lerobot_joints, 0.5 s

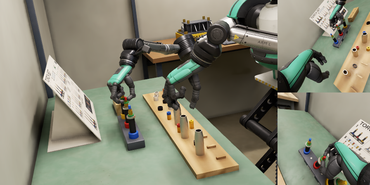R joints 73 16 -52 67 59 -68 16, 650 1 106, -8 21 -97, 89 45 2, 7, tips 18 31 106, 18 62 108, 6 44 64, -10 42 57, -22 41 52. L joints 79 73 -59 106 88 -69 2, 522 287 179, 0 0 -100, -87 49 0, 29, tips 15 -25 124, 24 -68 125, 6 -68 125, -10 -40 66, -21 -39 59. Torso joints 252. Base. Camera 774 1107 519, -15 -93 -32, -97 20 -12
{"right_j1.pos": 73.5, "right_j2.pos": 15.6, "right_j3.pos": -51.7, "right_j4.pos": 67.1, "right_j5.pos": 58.7, "right_j6.pos": -67.7, "right_j7.pos": 15.9, "right_grip.pos": 7, "right_thumb_x.pos": 17.6, "right_thumb_y.pos": 31.2, "right_thumb_z.pos": 106.2, "right_index_x.pos": 18.2, "right_index_y.pos": 61.9, "right_index_z.pos": 107.8, "right_middle_x.pos": 6.4, "right_middle_y.pos": 44.4, "right_middle_z.pos": 64.3, "right_ring_x.pos": -10.2, "right_ring_y.pos": 42.4, "right_ring_z.pos": 57.3, "right_little_x.pos": -21.7, "right_little_y.pos": 41.4, "right_little_z.pos": 52.1, "left_j1.pos": 79.5, "left_j2.pos": 72.5, "left_j3.pos": -58.6, "left_j4.pos": 105.6, "left_j5.pos": 87.9, "left_j6.pos": -69.0, "left_j7.pos": 2.0, "left_grip.pos": 30, "left_thumb_x.pos": 15.2, "left_thumb_y.pos": -24.9, "left_thumb_z.pos": 123.8, "left_index_x.pos": 23.7, "left_index_y.pos": -68.4, "left_index_z.pos": 125.4, "left_middle_x.pos": 6.2, "left_middle_y.pos": -68.5, "left_middle_z.pos": 125.1, "left_ring_x.pos": -9.8, "left_ring_y.pos": -40.1, "left_ring_z.pos": 66.2, "left_little_x.pos": -21.4, "left_little_y.pos": -39.0, "left_little_z.pos": 59.5, "t1.pos": 251.6, "forward.pos": 0.0, "left.pos": 0.0, "turn_left.pos": 0.0}

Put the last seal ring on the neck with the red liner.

{"right_j1.pos": 73.8, "right_j2.pos": 15.6, "right_j3.pos": -52.9, "right_j4.pos": 68.0, "right_j5.pos": 56.6, "right_j6.pos": -67.8, "right_j7.pos": 16.5, "right_grip.pos": 3, "right_thumb_x.pos": 17.1, "right_thumb_y.pos": 33.0, "right_thumb_z.pos": 104.6, "right_index_x.pos": 18.9, "right_index_y.pos": 57.6, "right_index_z.pos": 105.8, "right_middle_x.pos": 6.4, "right_middle_y.pos": 44.6, "right_middle_z.pos": 65.0, "right_ring_x.pos": -10.5, "right_ring_y.pos": 41.8, "right_ring_z.pos": 57.1, "right_little_x.pos": -21.3, "right_little_y.pos": 41.4, "right_little_z.pos": 52.0, "left_j1.pos": 79.5, "left_j2.pos": 72.5, "left_j3.pos": -58.6, "left_j4.pos": 105.5, "left_j5.pos": 87.9, "left_j6.pos": -69.0, "left_j7.pos": 1.9, "left_grip.pos": 30, "left_thumb_x.pos": 15.2, "left_thumb_y.pos": -25.2, "left_thumb_z.pos": 123.8, "left_index_x.pos": 23.7, "left_index_y.pos": -68.6, "left_index_z.pos": 125.4, "left_middle_x.pos": 6.2, "left_middle_y.pos": -68.7, "left_middle_z.pos": 125.1, "left_ring_x.pos": -9.9, "left_ring_y.pos": -40.7, "left_ring_z.pos": 65.8, "left_little_x.pos": -21.2, "left_little_y.pos": -39.1, "left_little_z.pos": 59.3, "t1.pos": 251.6, "forward.pos": 0.0, "left.pos": 0.1, "turn_left.pos": 0.0}
